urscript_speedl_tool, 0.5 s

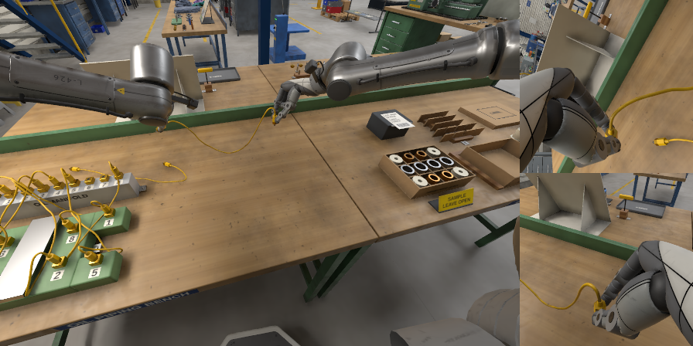R 53 336 568, -47 86 -20, -38 0 92, 1, tips 17 38 135, 17 63 136, 7 49 68, -11 47 60. L -291 340 524, -43 90 -3, 9 1 -100, 1, tips 17 -39 134, 17 -62 136, 7 -49 68, -11 -47 60. Base. Head -9 46. Camera 535, 0 72 69, 100 0 0

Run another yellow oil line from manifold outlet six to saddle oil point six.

speedl(in_tool([0.140, 0.033, 0.022, 0.00, 0.00, 0.00]), a=5) # right
rq_move(255) # right
set_thumb([0.000, 0.000, 0.000]) # right
set_index([0.000, 0.000, 0.000]) # right
set_middle([0.000, 0.000, 0.000]) # right
set_ring([0.000, 0.000, 0.000]) # right
speedl(in_tool([-0.142, 0.059, -0.123, -0.02, 0.68, -0.01]), a=5) # left
rq_move(255) # left
set_thumb([0.000, 0.000, 0.000]) # left
set_index([0.000, 0.000, 0.000]) # left
set_middle([0.000, 0.000, 0.000]) # left
set_ring([0.000, 0.000, 0.000]) # left
set_base([0.000, 0.000, 0.000])
set_head([0.00, 0.00])
